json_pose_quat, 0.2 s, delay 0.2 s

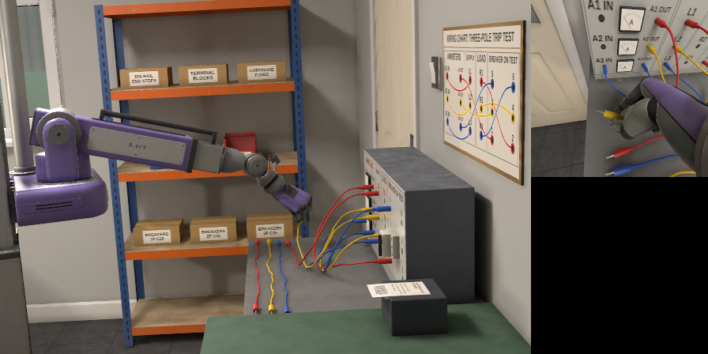R 718 -44 882, 33 41 -85, 66 -74 -10, 0, tips 15 36 122, 16 59 122, 7 32 71, -8 29 65, -17 31 57. Base. Camera -71 -1974 1391, 32 93 -18, 94 -34 -5
{"arm": {"position": [0.718, -0.044, 0.882], "rotation": [0.140, -0.905, -0.329, -0.232], "gripper": 0.000, "thumb": [0.015, 0.036, 0.122], "index": [0.016, 0.059, 0.122], "middle": [0.007, 0.032, 0.071], "ring": [-0.008, 0.029, 0.065], "little": [-0.017, 0.031, 0.057]}, "base": [0.000, 0.000, 0.000]}

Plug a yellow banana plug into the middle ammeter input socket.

{"arm": {"position": [0.756, -0.050, 0.911], "rotation": [0.106, -0.952, -0.146, -0.248], "thumb": [0.018, 0.052, 0.116], "index": [0.019, 0.043, 0.117], "middle": [0.007, 0.032, 0.070], "ring": [-0.008, 0.029, 0.062], "little": [-0.016, 0.031, 0.058]}}
